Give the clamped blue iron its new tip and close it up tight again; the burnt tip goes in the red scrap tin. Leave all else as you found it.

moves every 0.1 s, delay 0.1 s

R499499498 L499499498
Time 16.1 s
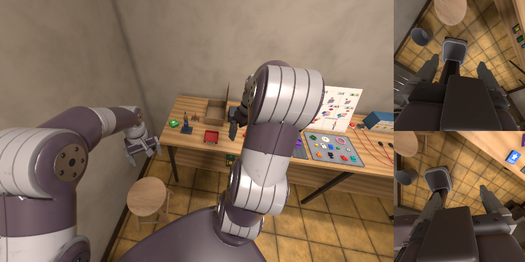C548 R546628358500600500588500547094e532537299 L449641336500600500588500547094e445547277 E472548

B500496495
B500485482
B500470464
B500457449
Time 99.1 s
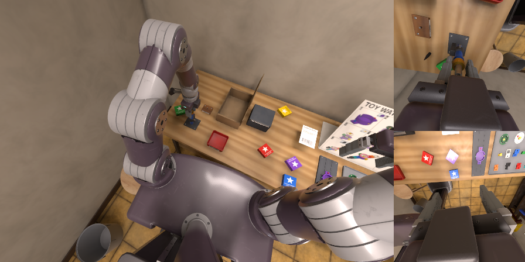C564 R627621284500600500594500465094e572532256 L491676360500600500476500403035e481558328 E520564

L500500499500438500500
L499499499500438500500
L499499499500438500500
L499499500500438500500
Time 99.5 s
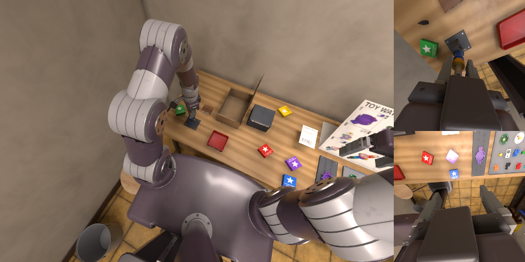C564 R627621284500600500594500465094e572532256 L491676360500600499560500420035e481558328 E520564

L500499500500437500500
L500499499501437499500
L499500499501438499500
L499499499500438500500
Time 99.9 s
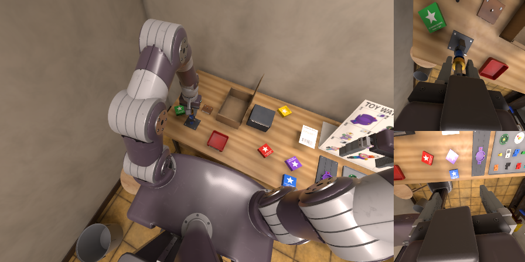C564 R627621284500600500594500465094e572532256 L492676360500600500600500498035e481558328 E520564

L499499499500438500500
L499499499500437500500
L499500499500437499500
L500499499500438499500
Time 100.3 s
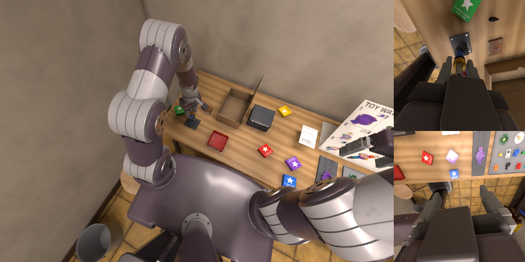C564 R627621284500600500594500465094e572532256 L491676360500600500564500577035e481558328 E520564

L499499499500438500500
L499499499500438500500
L499500499500437500500
L499499499501438500500
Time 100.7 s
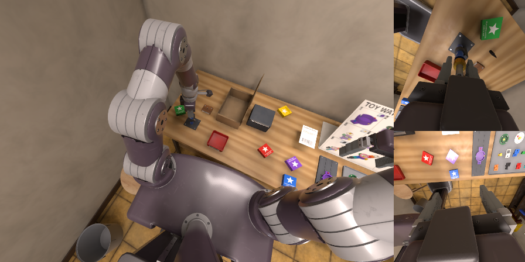C564 R627621284500600500594500465094e572532256 L492676360500600500480500598035e481558328 E520564

L499499499501438500500
L500499499500447500500
L500499499500469500500
hold
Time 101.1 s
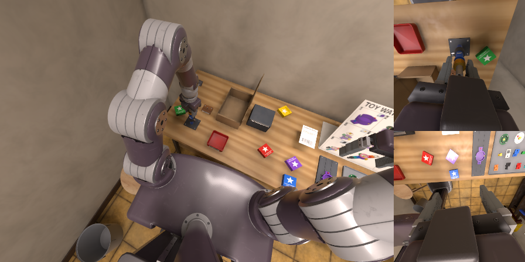C564 R627621284500600500594500465094e572532256 L492676360500600500416500554035e481557328 E520564

L499500499
hold
L499499500500501500465
hold
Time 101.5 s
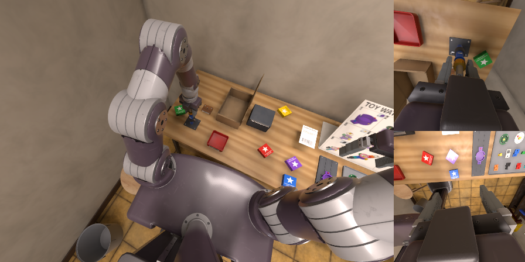C564 R627621284500600500594500465094e572532256 L491676360499600500414499552028e481558328 E520564

hold
hold
L500499499500508499500
L500499499500529500500
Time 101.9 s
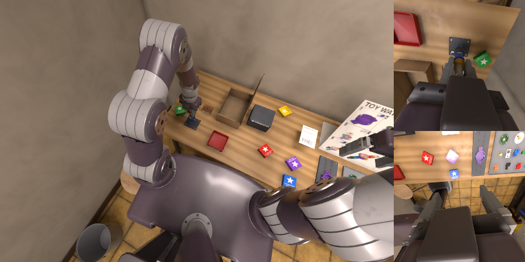C564 R627621284500600500594500465094e573532256 L492676360500600500417500555026e481558328 E520564

L500499499500547500500
L500499499500555500500
L500499498500556500500
L500499498500556500500
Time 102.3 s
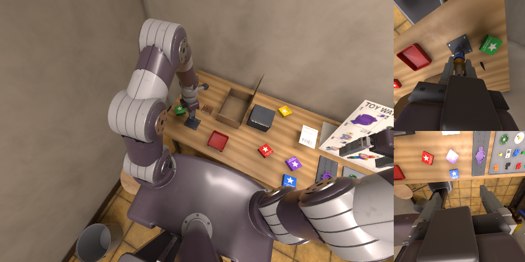C564 R627621284500600500594500465094e573532255 L492676360500600500474500597026e481558328 E520564

L500499498500556500500
L500499498500556500500
L500499498500556500500
L500499497500556500500
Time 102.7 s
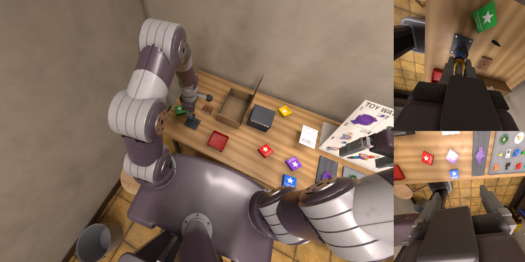C564 R627621284500600500594500465094e572532255 L491676360500600500552500586026e481558328 E520564

L500499497500557500500
L500499497500557500500
L500499497500556500500
L500499497500556500500
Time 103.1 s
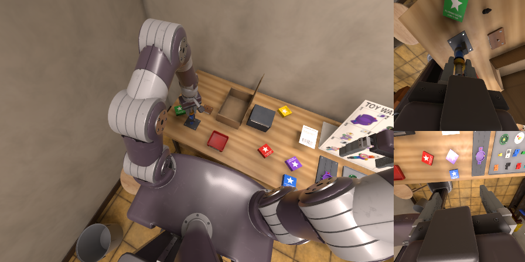C564 R627621284500600500594500465094e572532255 L492676360500600500598500521026e481558328 E520564

L500499497500556500500
L499499497500556500500
L499499497500556501500
L499499497500556501500
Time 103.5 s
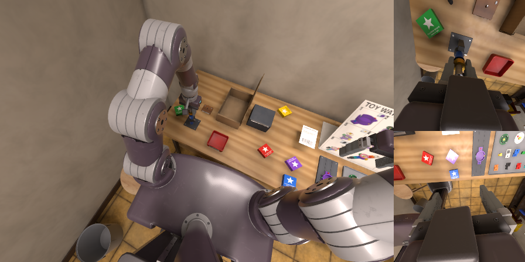C564 R627621284500600500594500465094e572532255 L492677360500600500583500444026e481558328 E520564

L499499497500552501500
L499499497500543501500
L498499497500535501500
L498499497500531500500
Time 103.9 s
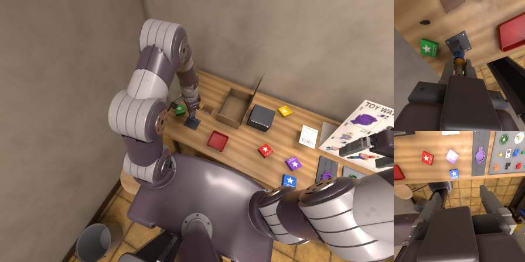C564 R627621284500600500594500465094e572532255 L492677360500600500539500408026e481558328 E520564

L498499497500531500500
L498499497500531500500
L498499498500530501500
L498499498500530501500
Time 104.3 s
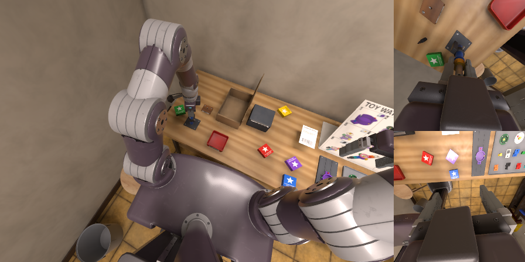C564 R627621284500600500594500465094e572532255 L492677360500600500490500401026e481558328 E520564

L498499498500530500500
L498499498500531500500
L499499499500495500500
hold
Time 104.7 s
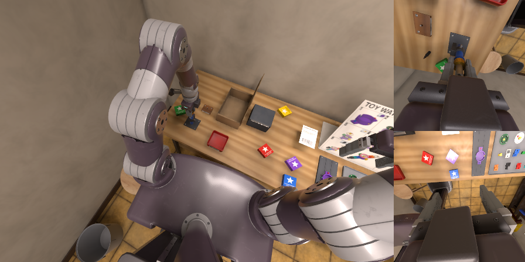C564 R627621284500600500594500465094e572532255 L492677360500600500464500407027e481558328 E520564

hold
hold
hold
L500499499500509500500
L500499499500517500500
